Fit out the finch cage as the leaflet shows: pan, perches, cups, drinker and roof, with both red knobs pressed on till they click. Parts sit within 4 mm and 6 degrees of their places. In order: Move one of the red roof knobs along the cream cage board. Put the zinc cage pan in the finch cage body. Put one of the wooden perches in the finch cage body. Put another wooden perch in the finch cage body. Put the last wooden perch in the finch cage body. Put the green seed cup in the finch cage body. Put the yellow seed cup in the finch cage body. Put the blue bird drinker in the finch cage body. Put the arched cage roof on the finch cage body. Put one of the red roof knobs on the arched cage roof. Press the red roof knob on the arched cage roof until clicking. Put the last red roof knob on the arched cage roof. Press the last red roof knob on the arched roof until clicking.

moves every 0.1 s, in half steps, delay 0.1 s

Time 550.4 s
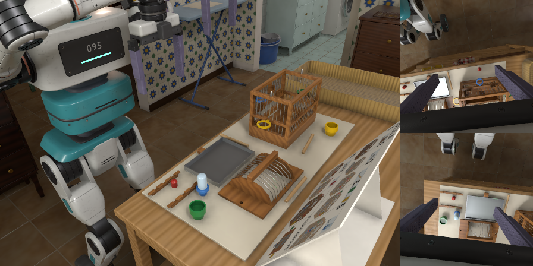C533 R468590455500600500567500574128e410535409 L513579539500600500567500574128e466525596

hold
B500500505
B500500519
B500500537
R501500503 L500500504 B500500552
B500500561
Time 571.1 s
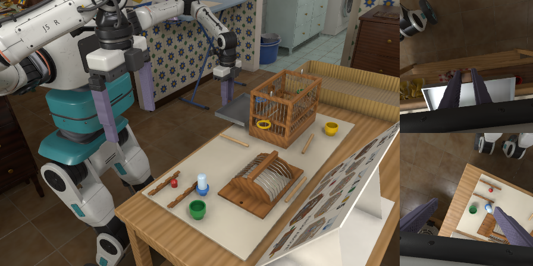C533 R457589402500600500543500590128e392547375 L523661545500600500565500576023e485569607

L540508465
L540502465
L546500461
L552500457
L553500455e532494442
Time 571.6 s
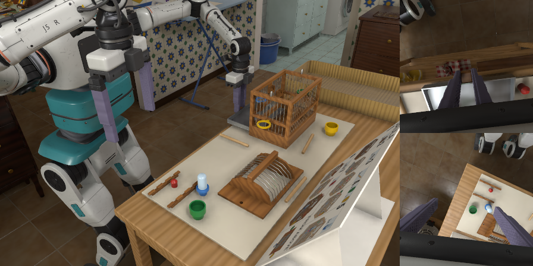C533 R457589402500600500543500590128e392547375 L535662536500600500565500576023e494568594

L550500456
L540498466
L524500479500500500533
L510500491
L503500497499500497500
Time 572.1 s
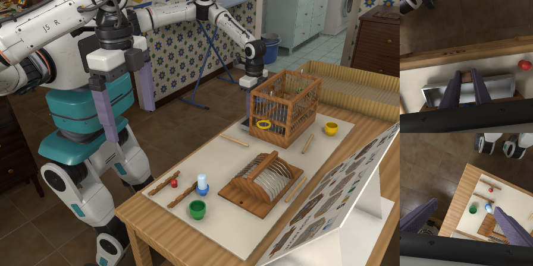C533 R457589402500600500543500590128e392547375 L543662528499600500565500576024e500568583

hold
hold
hold
hold
L503500497499500497500
L507500494496500494500
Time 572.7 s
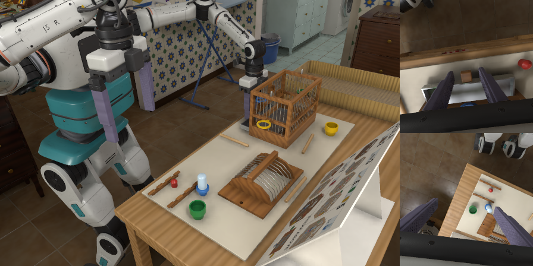C533 R457589402500600500543500590128e392547375 L543662528501600500565500576057e499568584

L513498488489500489500
L519498484484500485500
L525498480484500481500
L524500477482500480500
L524498479482500480500
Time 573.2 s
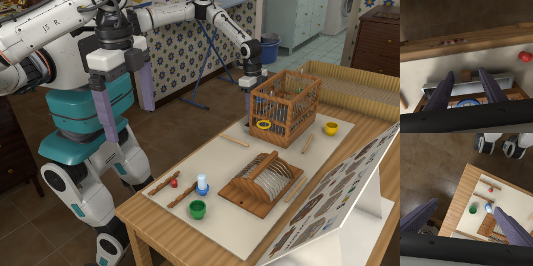C533 R457589402500600500543500590128e392547375 L548661524514598489565499576057e497569589

L520498482483500482500
L515498484488502487500
L510500491493500491500
Le500496500
hold
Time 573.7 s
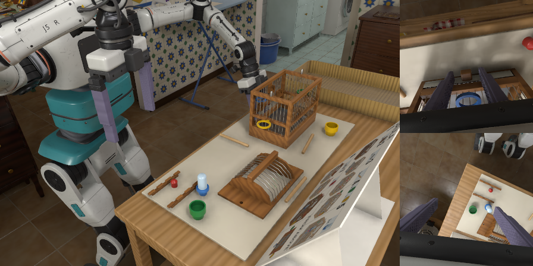C533 R457589402500600500543500590128e392547375 L553661520527594478565499576057e495570593

hold
hold
L493492506
L487482510
L482462517499500502500
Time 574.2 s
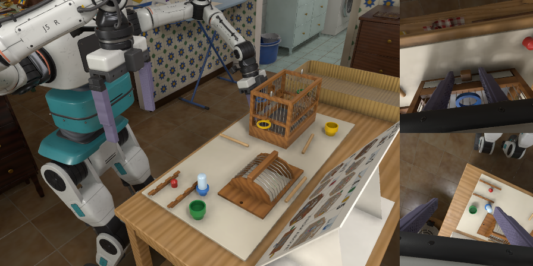C533 R457589402500600500543500590128e392547375 L552660521527594478565499576057e494569595

L479440520
L481418516
L483406504501502503472
L478410491505502504500e492464503
L464428481506500507500
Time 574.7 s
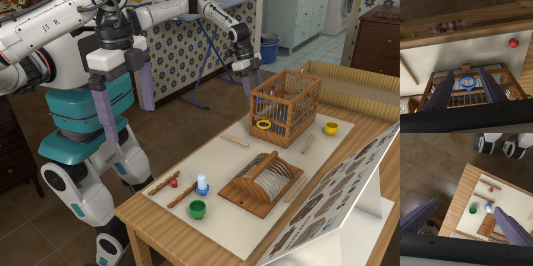C533 R457589402500600500543500590128e392547375 L547640524525594478565500576057e489563601

L447456465509500510500
L435482452512500513500
L426508438515500517500
L424528426516500519500
L433546421514500519500e541486398
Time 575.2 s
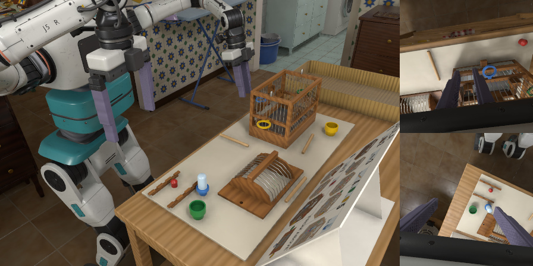C533 R457589402500600500543500590128e392547375 L528635509512599490565500576029e496557587

L447558422513500516500e537498394
L460566430512500513500
L471568439508500512500
L483554456505500509500
L491536475
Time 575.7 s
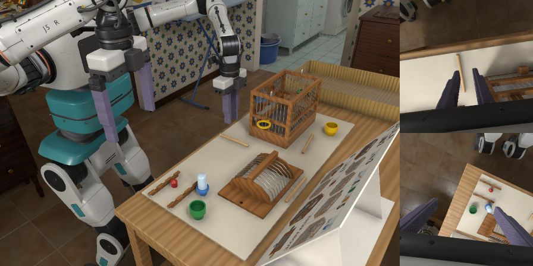C533 R457589402500600500543500590128e392547375 L518651492500600500565500576029e504562562

L498516488
L501504498
L500500500500500500500
hold
hold
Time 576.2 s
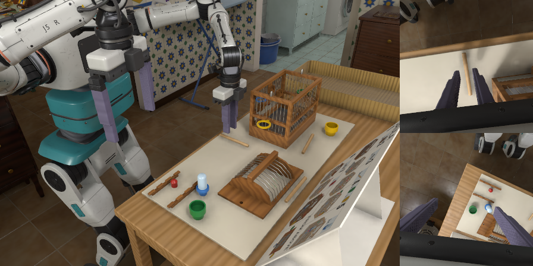C533 R457589402500600500543500590128e392547375 L518653490500600500565500576029e504563560

L500510500
L502520501
L503534499
L503542499
L501538498
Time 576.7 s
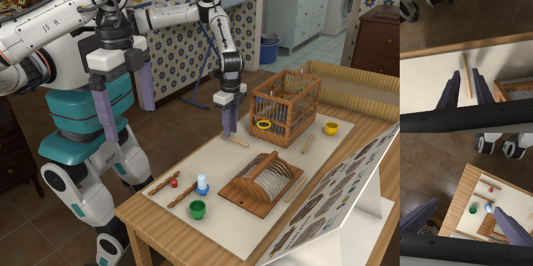C533 R457589402500600500543500590128e392547375 L518660490500600500565500576029e505566559

L500526500500500500472e501508492
L500512500
hold
hold
hold
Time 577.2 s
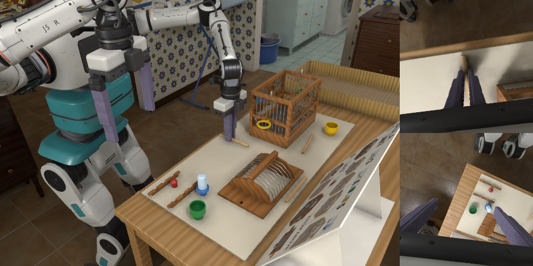C533 R457589402500600500543500590128e392547375 L518664490500600500565500576010e505568558

hold
L500498500
L500482500
L502460501
L506426502
L510396502e491450516
L516380502e488442513
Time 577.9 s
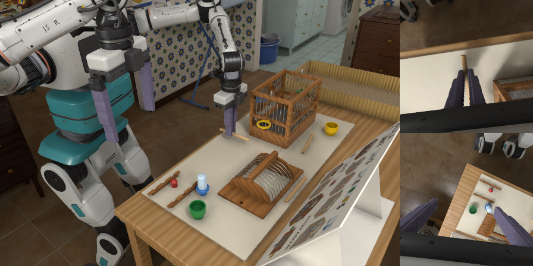C533 R457589402500600500543500590128e392547375 L519652490500600500565500576010e504560561

L524376503e487448510
L533378505e487454505
L540384508e488458497
L553396509e489466489
L567414510e493476480
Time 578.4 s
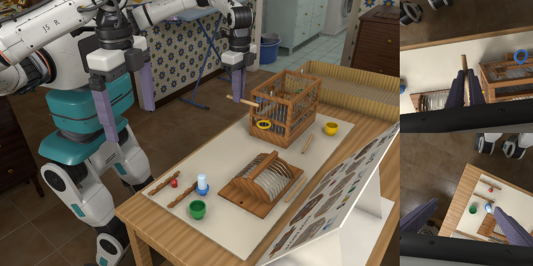C533 R457589402500600500543500590128e392547375 L528619492500600500565501576010e501548561

L581446514e497488471
L589476515
L587510514
L577534512
L555540509
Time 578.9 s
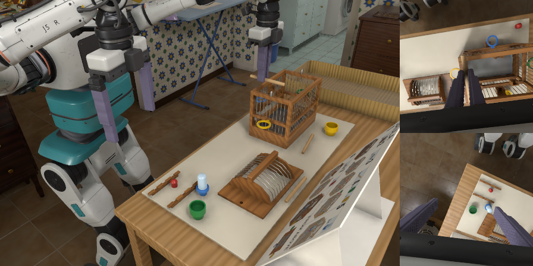C533 R457589402500600500543500590128e392547375 L549610495498600500565501576010e502551551

L533532505
L514518502
hold
hold
hold
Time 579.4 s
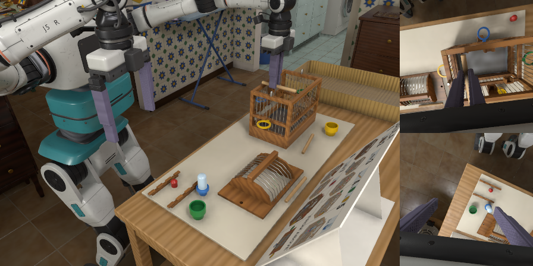C533 R457589402500600500543500590128e392547375 L555616496500600500565500576010e502554549

L500506500
L500518500498498499500
L500542500
L502564501
L501574498e505524504
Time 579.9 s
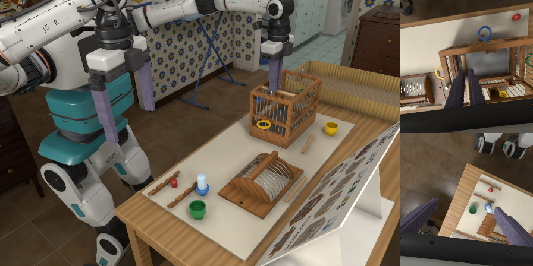C533 R457589402500600500543500590128e392547375 L555624496500600499565500576010e503557551

L501570498e506526502
L498554499e506524502
L499538502
L502522501501500498500
L500514500501500498511
